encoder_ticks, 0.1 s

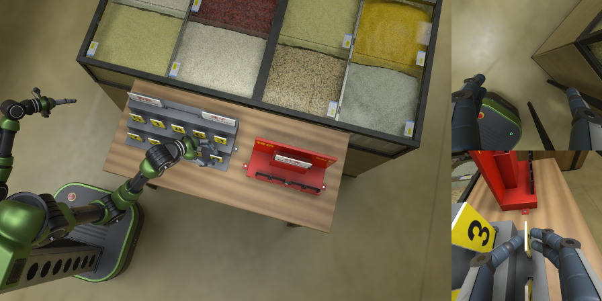R joints 38 9 123 -1 -70 121, 461 -619 858, 6 -77 -64, -100 -5 -3, 13, tips 0 -16 145, 12 14 147, -12 14 146. L joints -1 -4 113 33 -68 123, 531 159 661, 28 -1 -96, 59 -78 18, 126, tips 0 75 145, 12 -74 147, -12 -74 147. Torso joints 423. Base. Camera 191 -761 2210, 22 8 -97, 27 -96 -1
2480,2147,3448,2038,1256,3419,13,0,-16,145,12,14,147,-12,14,146,2040,1998,3337,2420,1270,3452,126,0,75,145,12,-74,147,-12,-74,147,423,0,0,2048

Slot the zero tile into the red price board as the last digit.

2480,2147,3448,2039,1256,3419,6,0,-11,145,12,8,147,-12,10,147,2040,1998,3337,2420,1270,3452,126,0,75,145,12,-74,147,-12,-74,147,423,0,0,2048
